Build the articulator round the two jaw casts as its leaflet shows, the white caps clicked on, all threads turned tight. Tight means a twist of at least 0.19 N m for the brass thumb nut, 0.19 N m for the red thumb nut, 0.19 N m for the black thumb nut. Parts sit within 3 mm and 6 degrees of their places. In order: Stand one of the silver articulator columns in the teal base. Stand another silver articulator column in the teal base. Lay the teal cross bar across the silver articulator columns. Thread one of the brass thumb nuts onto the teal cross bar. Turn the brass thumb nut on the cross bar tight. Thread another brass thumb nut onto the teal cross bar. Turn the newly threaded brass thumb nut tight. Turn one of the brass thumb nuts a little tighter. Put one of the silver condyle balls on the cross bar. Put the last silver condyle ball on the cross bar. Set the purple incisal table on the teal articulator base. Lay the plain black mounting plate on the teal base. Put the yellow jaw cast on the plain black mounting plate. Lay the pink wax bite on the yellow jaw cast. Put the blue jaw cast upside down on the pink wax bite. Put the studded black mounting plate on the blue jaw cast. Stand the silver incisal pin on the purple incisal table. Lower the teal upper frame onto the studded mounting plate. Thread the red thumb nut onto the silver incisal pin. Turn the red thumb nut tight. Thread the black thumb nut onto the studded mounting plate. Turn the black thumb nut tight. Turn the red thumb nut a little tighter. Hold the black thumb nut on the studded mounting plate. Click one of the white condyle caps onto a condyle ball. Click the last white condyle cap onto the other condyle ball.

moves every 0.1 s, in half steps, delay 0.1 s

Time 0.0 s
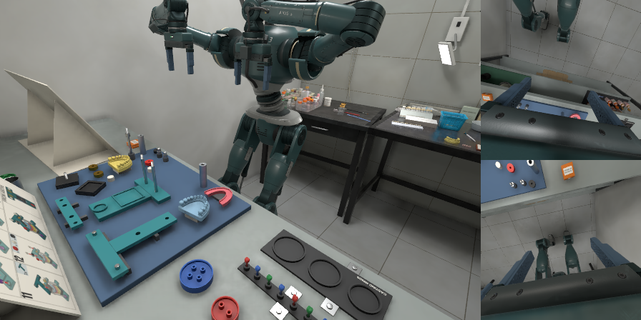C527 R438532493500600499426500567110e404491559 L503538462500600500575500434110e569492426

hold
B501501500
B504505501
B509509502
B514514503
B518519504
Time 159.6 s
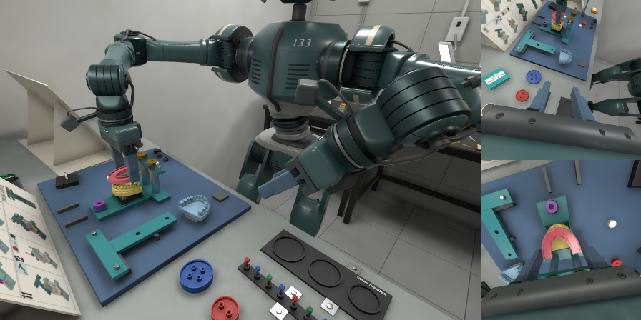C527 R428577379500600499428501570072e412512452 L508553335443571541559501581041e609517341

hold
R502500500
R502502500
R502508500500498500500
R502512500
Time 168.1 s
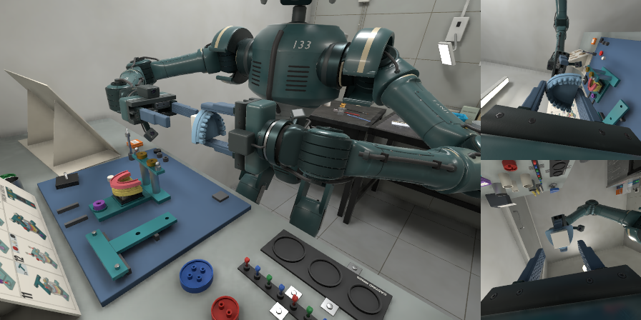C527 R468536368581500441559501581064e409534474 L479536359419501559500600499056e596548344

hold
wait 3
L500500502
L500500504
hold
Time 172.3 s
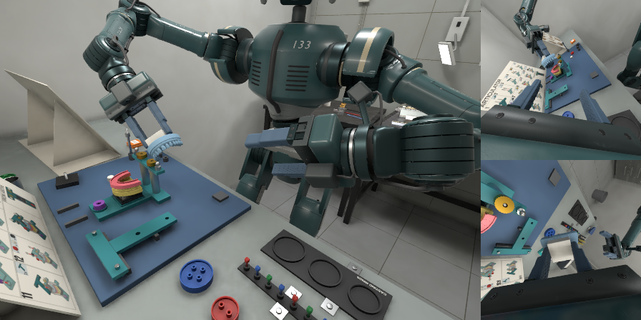C527 R450551369551577461585449509039e416486461 L506545340426541553566561544076e613533345

R416544527570568536500e521486453 L532536478537448415500
R420550525563570541500e517504450 L528530481529454430500
R426556524551568543500e512520446 L519520486519464454500
R446554518534552534500e505530457 L509512493511478473500
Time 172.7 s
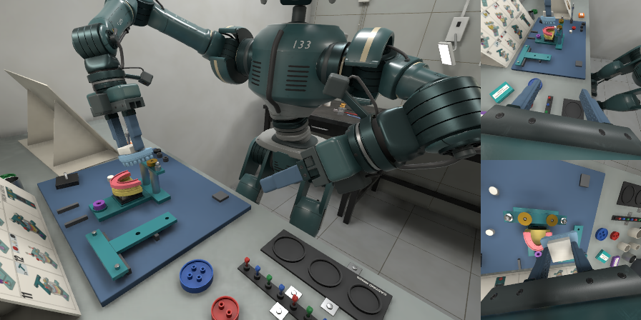C527 R432560375514598489583483447039e419486451 L513552335440567543564508576076e612527344

R473548509518528520500e499532474 L504504498
R492534503507510507500
hold
hold
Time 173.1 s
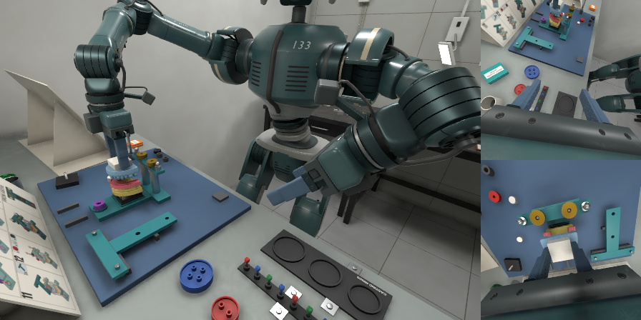C527 R426569376499600500572500431039e419490447 L514553334443571542559500581076e612527343

hold
R502500500
hold
R502500500
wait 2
R502504500498500500500
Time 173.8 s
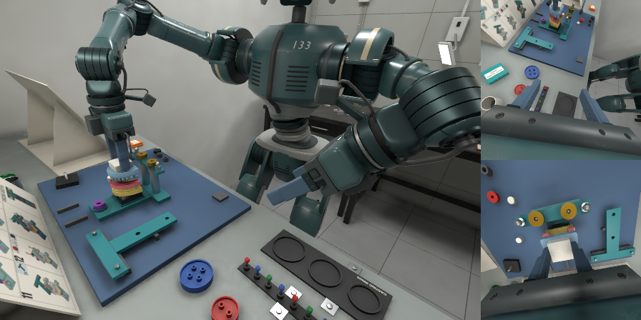C527 R427569376500600500573500431039e419490447 L514553335443571542559501580076e612527343

R502510502
R500514502498500502500
R498514502e494512501
R500510500e494512501
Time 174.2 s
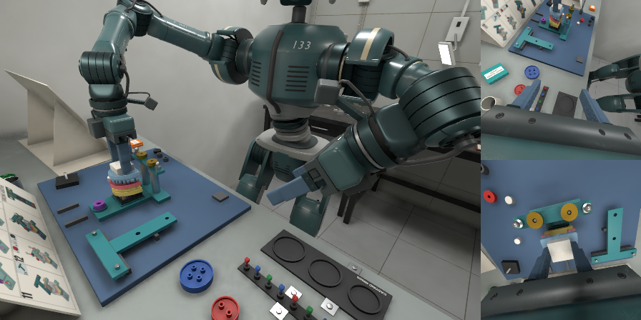C527 R427571377499600498573500431039e418491448 L514553335443571542559501580076e612527343

hold
hold
hold
R500502500500502500529
hold
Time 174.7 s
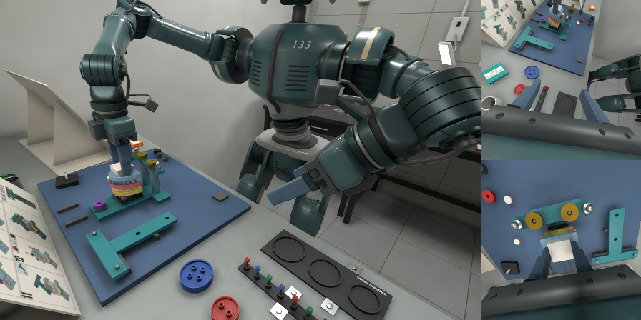C527 R427572377499600499573500431040e418492447 L514553335443571542559501580076e612527343

hold
hold
hold
hold
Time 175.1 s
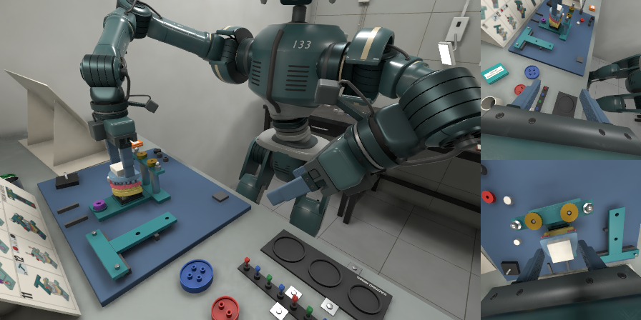C527 R427572377499600499572500431068e418492447 L514553335443571542559501580076e612527343

R500488500
R498470500500498500500
R477458509500482500500
R436458521500452500500
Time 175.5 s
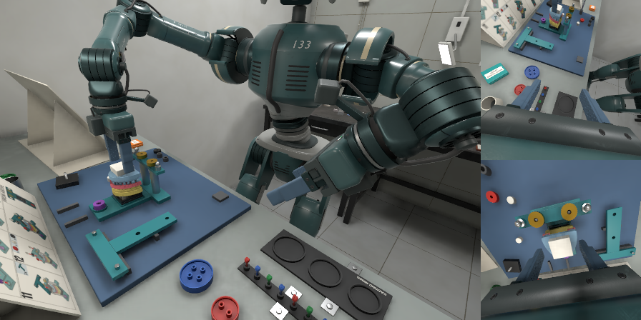C527 R425567377499600499575500434068e418491450 L514553334443571542559501580076e612527343

R399478535500428500500
R380508545502412500500
R377534548502406500500
R378548546502406500500
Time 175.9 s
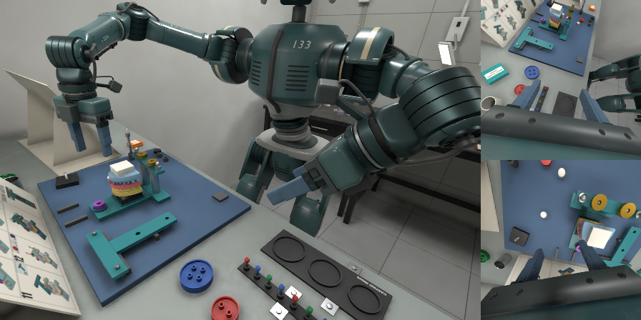C527 R402567386500600498599500487068e412497459 L514553335443571542559501580076e612527343

R382556543502410500500
R392562540502416500500
R413558534500432500500
R444548522500456502500
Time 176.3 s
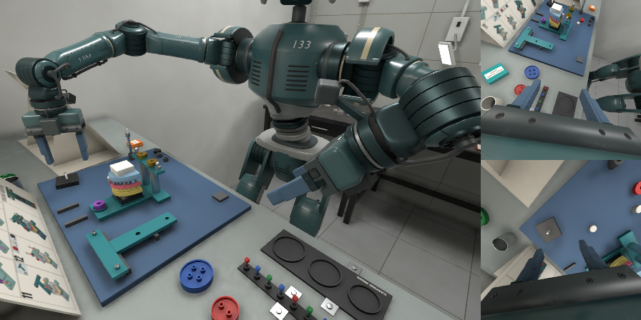C527 R380579394501600499590499544068e410508461 L514553335443571542559501580076e612527343

R473530509498476502500
hold
R498502500
hold
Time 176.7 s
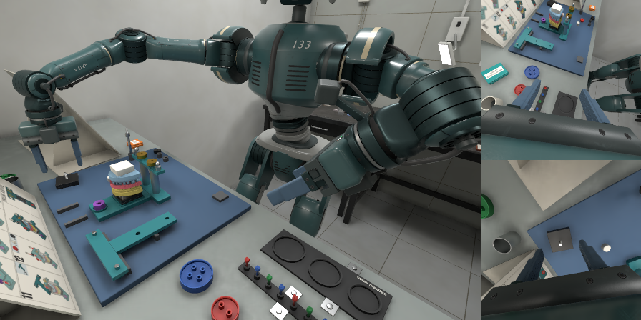C527 R376583395500600499585501553068e409510461 L514553335443571542559501580076e612527343

hold
R500526498e501508490
R498552500e502516484
R500558500502500500500e504522485
R500542500
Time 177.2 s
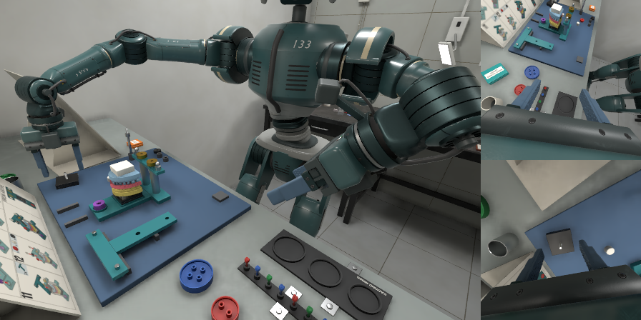C527 R376590395500600499585501553068e410513459 L514553335443571542559501580076e612527343

R500522500
hold
hold
hold
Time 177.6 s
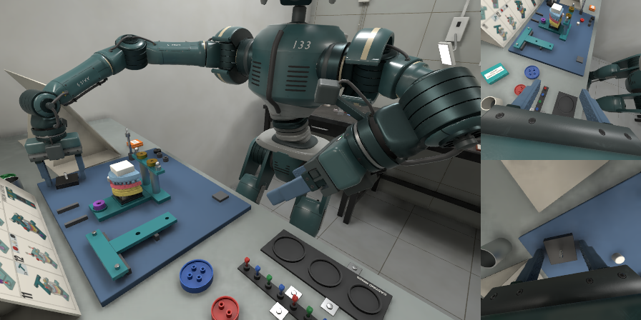C527 R376594395500600499585500553068e410515458 L514553335443571542559501580076e612527343

R500500500500500500460
R500500500500500500460
R500500500500500500460
R500500500500500500460
R500500500500500500460
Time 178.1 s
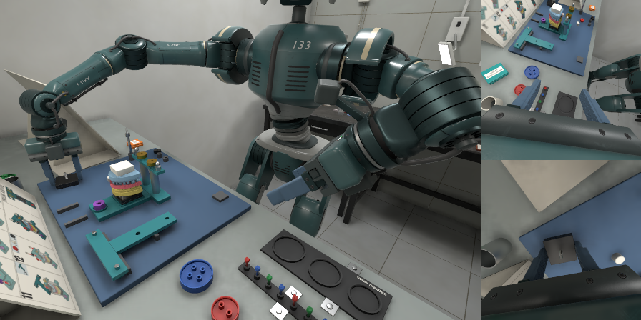C527 R376594395500600499585500553052e410515458 L514553335443571542559501580076e612527343

R500500500500500500490
R502492500500500500490
R502478500500500500490
R510452495
R523426489500496500500
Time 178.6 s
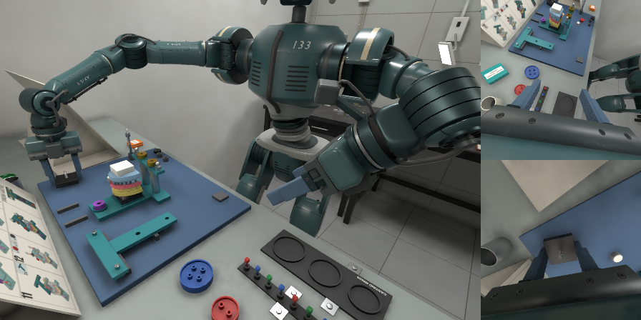C527 R376591395500600499585500553051e410512459 L514553335443571542559500580076e612527343

R548412481500492500500
R571414472500490500500
R591426466500488500500
R603440463500486500500
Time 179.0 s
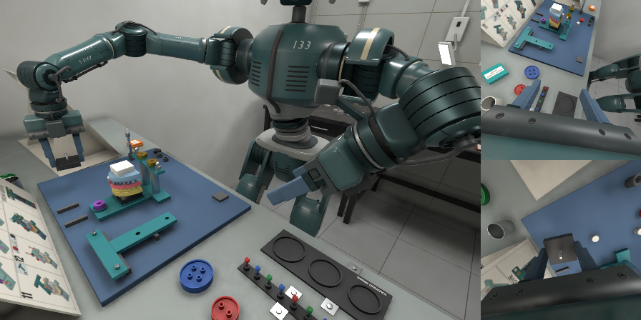C527 R388573391499600499581501558051e410503461 L514553335443571542559501580076e612527343

R608456460500484500500e514464478
R612466457502484498500e517470470
R610478458502484498500e518478464
R606490460500486498500e519484458
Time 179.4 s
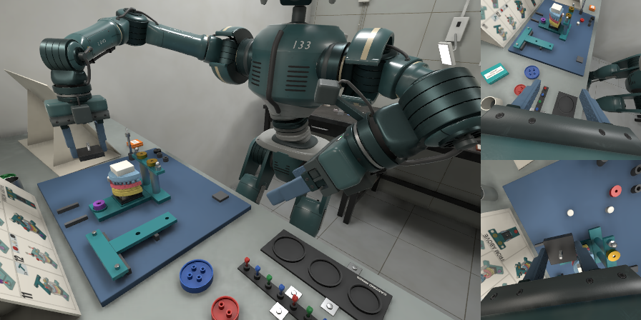C527 R411564382499600500574501567051e414496455 L514553335443571542559501580076e612527343

R585502468500488500500
R556512480500492500500
R527514491
R510508497500498498500
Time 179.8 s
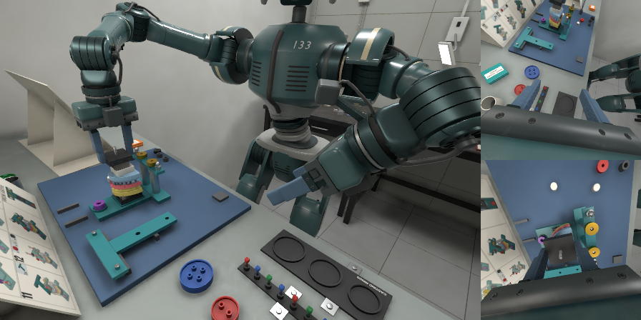C527 R426565377499600500569501573051e416495449 L514553335443571542559501580076e612527343

hold
hold
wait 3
R498500500
hold
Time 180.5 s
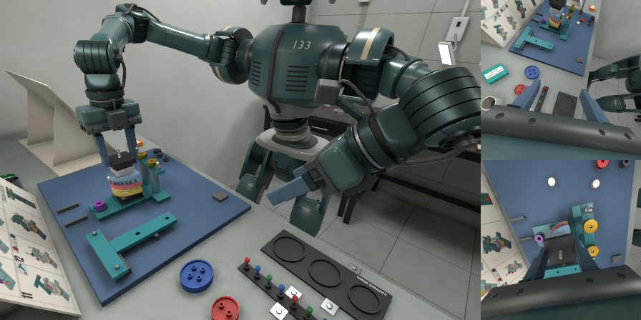C527 R427566376500600500568500573051e416496449 L514553335443571542559501580076e612527343

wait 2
R500504500
R500510502
R500514502
R500512500
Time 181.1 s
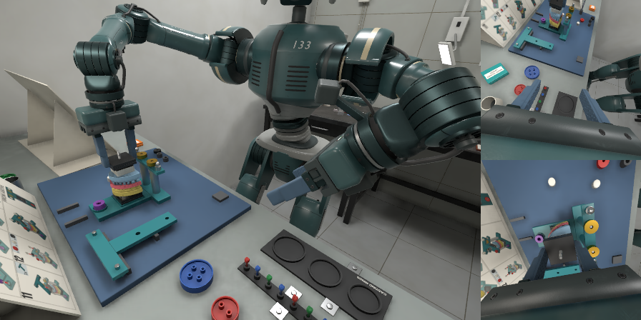C527 R427567377500600500568500573051e416497449 L514553335443571542559501580076e612527343

R500510500
R500508500
hold
R500502500
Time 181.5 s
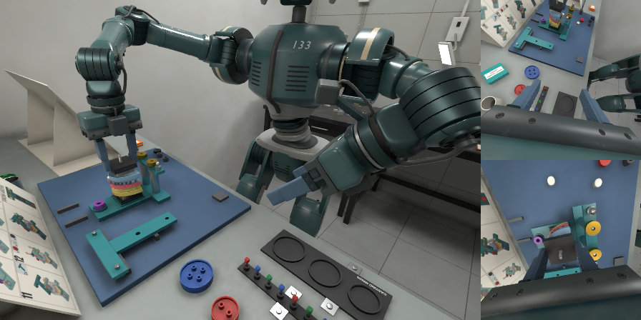C527 R427569377500600500568500573051e416497449 L514553335443571542559501580076e612527343

hold
hold
R500502500500500500513
hold
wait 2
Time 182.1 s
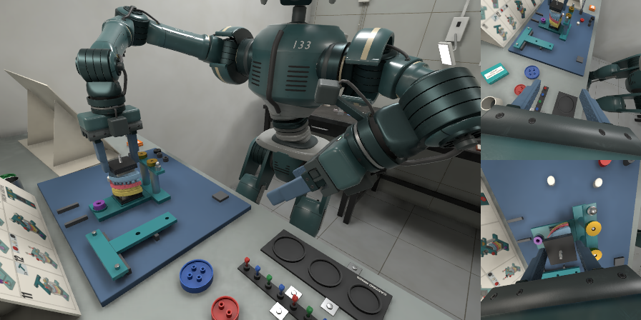C527 R427570377500600500568500573064e416497449 L514553335443571542559501580076e612527343

R500490500
R500476500
R495460513
R486448536500494500500
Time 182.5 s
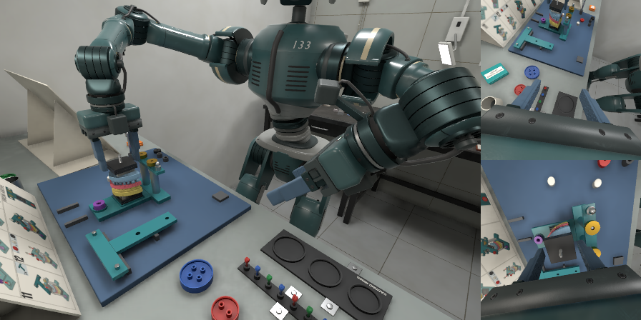C527 R427566377500600500568500573064e416496451 L514553335443571542559501580076e612527343

R475452567500488500500
R464474595500484500500e475488599
R456494613500482500500
R457502617500480500500
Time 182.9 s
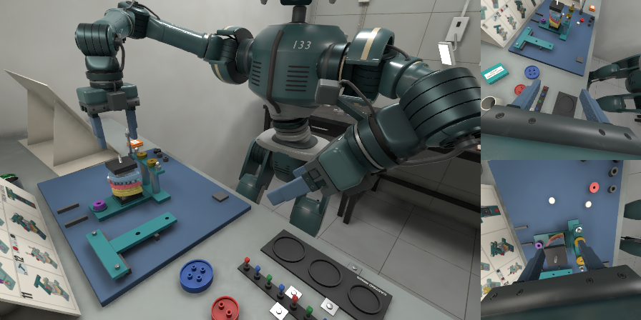C527 R421559393499600499562501579064e411493470 L514553335443571542559501580076e612527343

R457506617500480500500
R457508617502478500500
R456510613502480500500
R460514607502482500500
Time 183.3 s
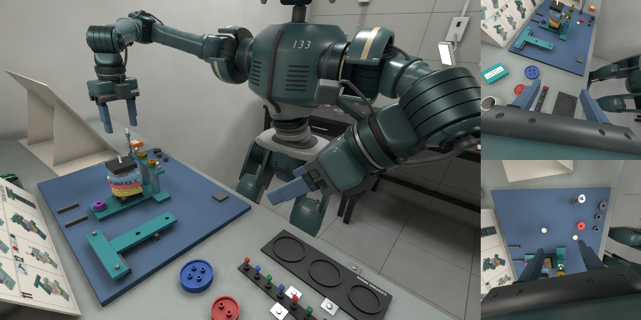C527 R412560417499600499549501587064e410501496 L514553335443571542559501580076e612527343

R467516586502486500500
R478514559502490500500
R487510530502494500500
R495504511
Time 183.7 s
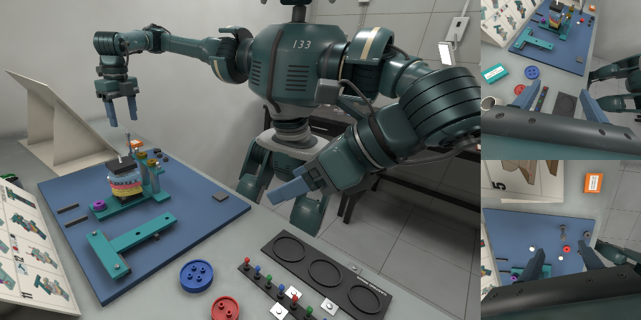C527 R405563433500600499541501591064e413508509 L514553335443571542559501580076e612527343

R498502502
hold
hold
R500500500500500500468
hold
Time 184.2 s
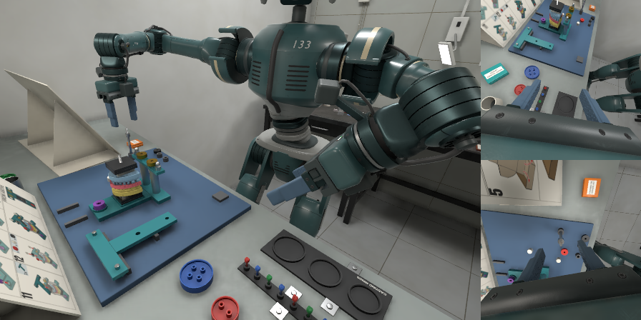C527 R405563434500600500540501592060e413508509 L514553335443571542559501580076e612527343

hold
hold
hold
hold
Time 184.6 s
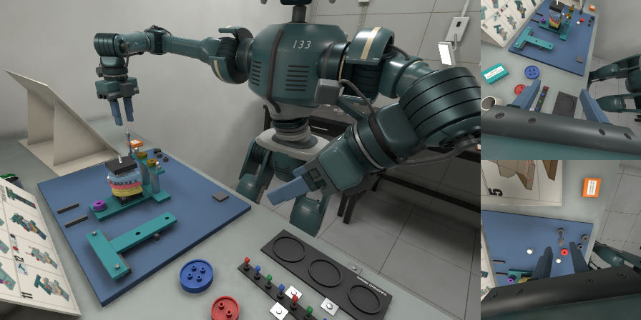C527 R405563434500600500540501592032e413508509 L514553335443571542559501580076e612527343

R500514500
R502542500
R502560502
R500558500
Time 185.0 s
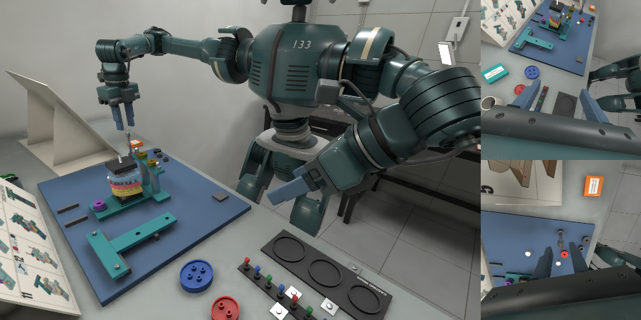C527 R405571434500600500540500592032e413510509 L514553335443571542559501580076e612527343

R500548500
R500538500
R500524500
R500510500
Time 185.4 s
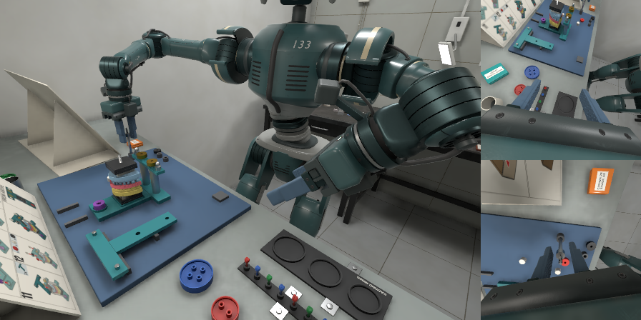C527 R405579434500600500540500592032e412511508 L514553335443571542559501580076e612527343

hold
hold
hold
R500500500500500500468
hold
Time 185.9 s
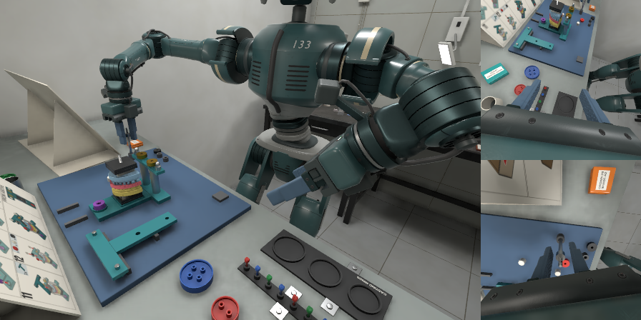C527 R405579434500600500540501592030e412511508 L514553335443571542559501580076e612527343

hold
hold
hold
hold
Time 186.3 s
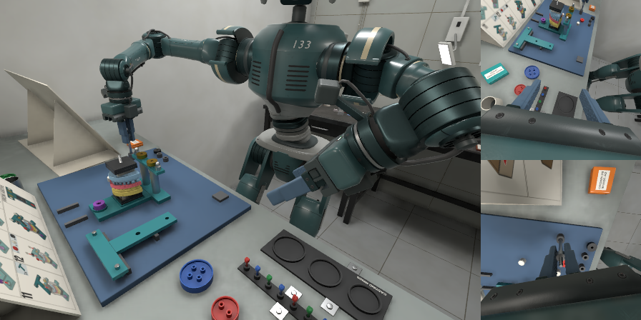C527 R405579434500600500540501592014e412511508 L514553335443571542559501580076e612527343

R500496500
R500480500
R500458498
R500422498
R501392492
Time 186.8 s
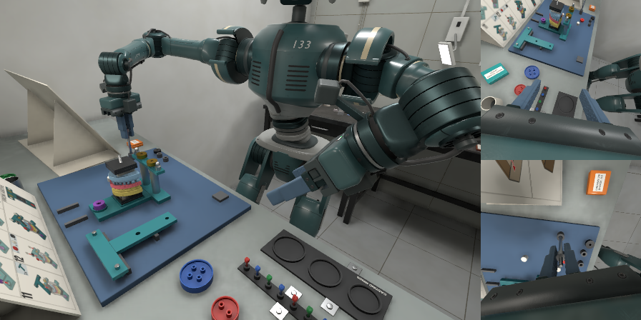C527 R405570434500600499540501592014e413510509 L514553335443571542559501580076e612527343

R504384459500492500500
R510396424500484500500e486436425
R514416394500478500500e487428397
R517430379500474500500
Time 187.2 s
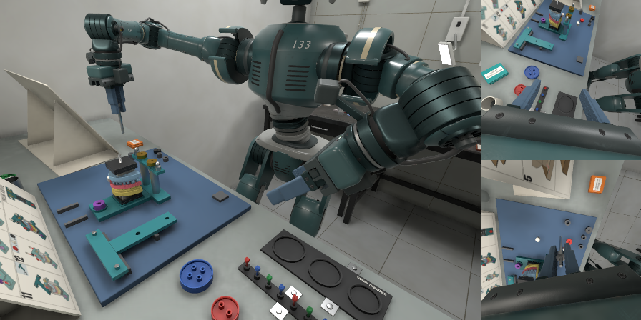C527 R407548420500600499531501595014e411499496 L514553335443571542559500580076e612527343

R518446373500472500500
R520456369498472500500
R520466367498472500500
R519476365498472502500
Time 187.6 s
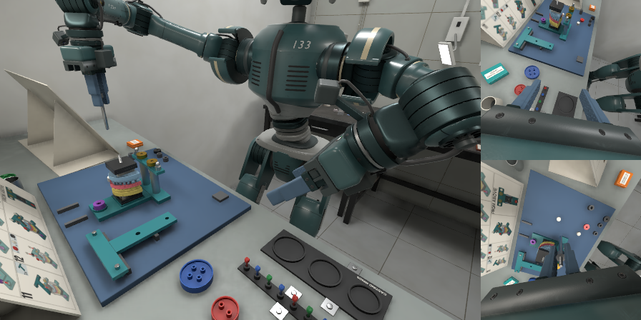C527 R411538393500600500511500599014e412490468 L514553335443571542559501580076e612527343

R519492363498472502500
R518514371498472502500
R512560404500478500500e536528407
R504604445500488500500
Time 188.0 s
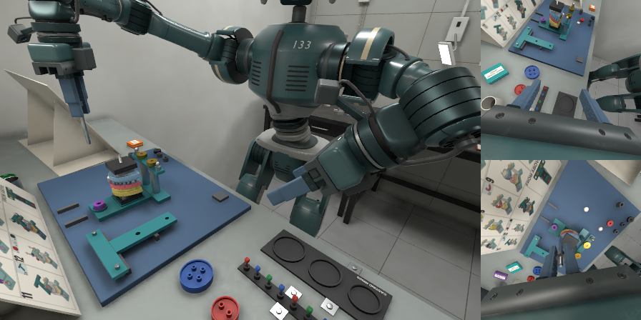C527 R416541367500600500491500600014e421492442 L514553334443571542559501580076e612527343

R498628480
R498626498
R498596502
R498562502
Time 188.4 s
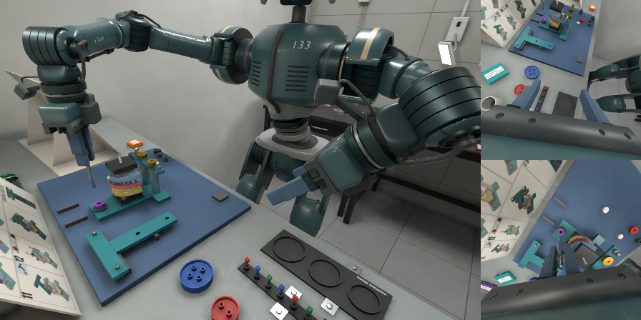C527 R416565364500600500490500599014e420503439 L513553335443571542559501580076e612527343

R498530502
hold
hold
hold
R500504500
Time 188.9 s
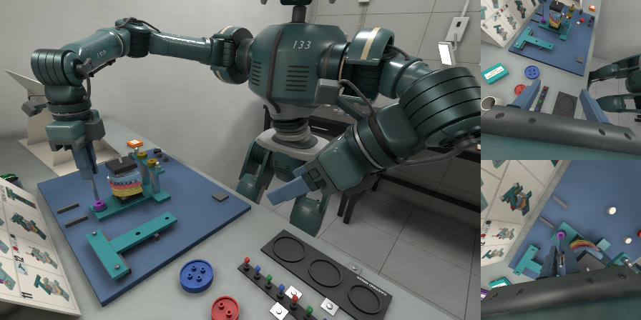C527 R416569365500600499490501599014e419505439 L514553335443571542559501580076e612527343

R500510500
R500514500
R500514500
R500514500
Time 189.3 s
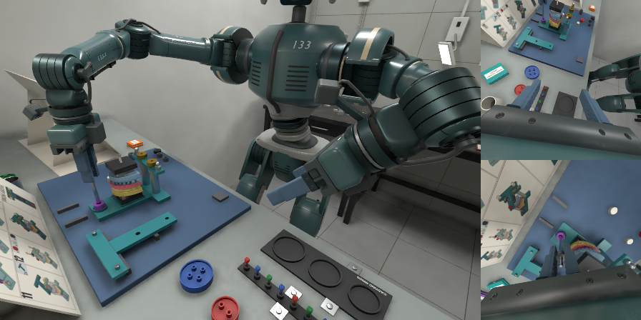C527 R415572365500600500490500600014e419506439 L514553335443571542559501580076e612527343

R500514500
R500510500
hold
hold
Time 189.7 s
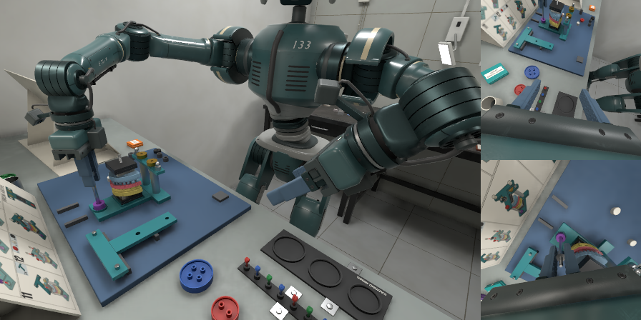C527 R415574365500600499490501600014e419507439 L514553335443571542559501580076e612527343

hold
R500500500500500500510
R500500500500500500504
hold
hold
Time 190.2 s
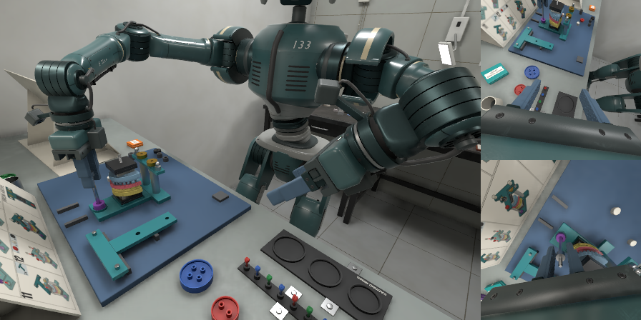C527 R415574365500600499490501600018e419507439 L514553335443571542559501580076e612527343

hold
hold
R500500500500500500534
hold
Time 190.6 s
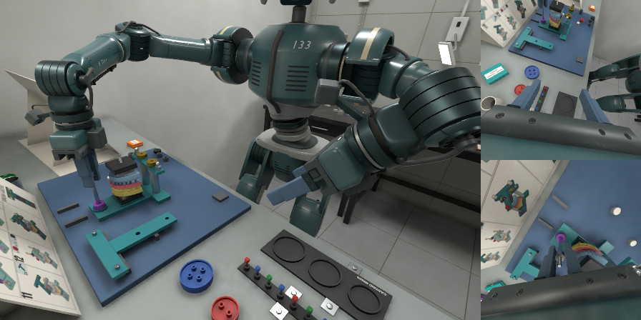C527 R415574365500600499490501600023e419507439 L514553335443571542559501580076e612527343

hold
hold
hold
hold
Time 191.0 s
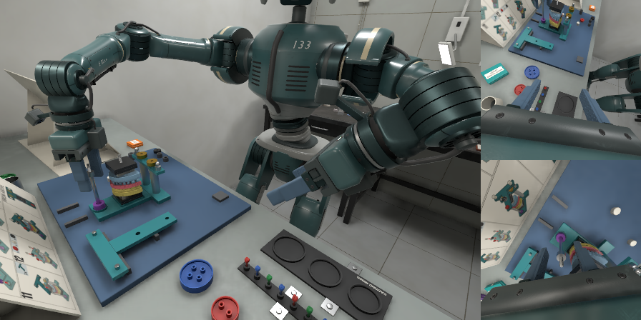C527 R415574365500600499490501600052e419507439 L514553335443571542559501580076e612527343

R500490500
R500474500
R504444498500498500500
R507410493500494500500
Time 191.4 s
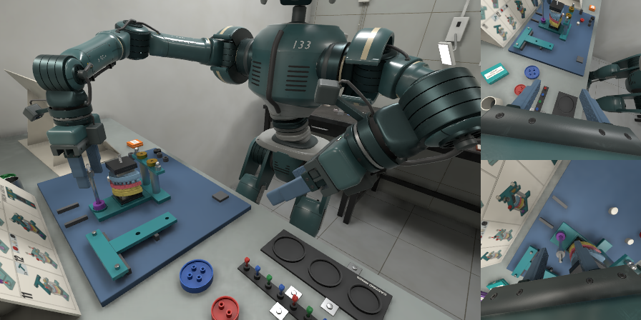C527 R416568365500600500490501599052e419504439 L514553335443571542559501580076e612527343

R527422473500478500500e524462477
R560478443500454500500
R582538425500440500500
R584572422500438500500
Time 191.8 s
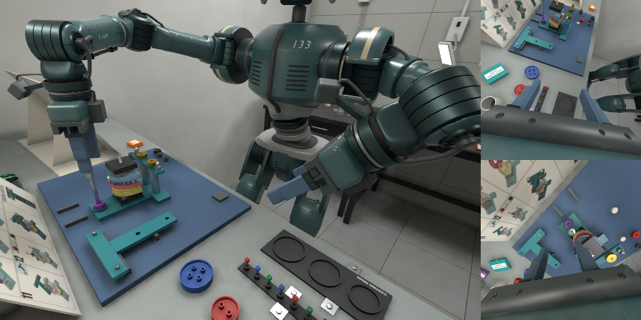C527 R426562355500600499462501593052e427502430 L514553335443571542559501580076e612527343

R575584431500442500500
R568588440500448500500
R551578454498460500500
R531558470498476500500
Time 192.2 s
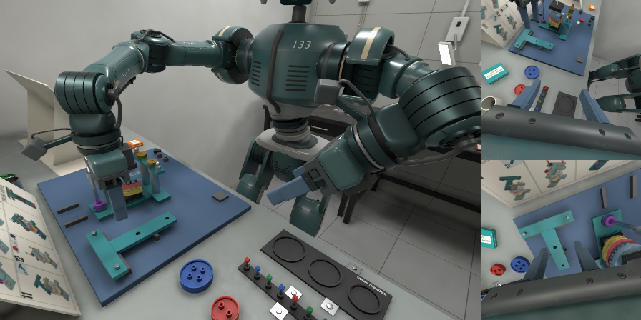C527 R441579342500600500431500572052e439514416 L514553334443571542559501580076e612527343

R513534487498490500500
R506514495500496502500
hold
R500500500500500500500
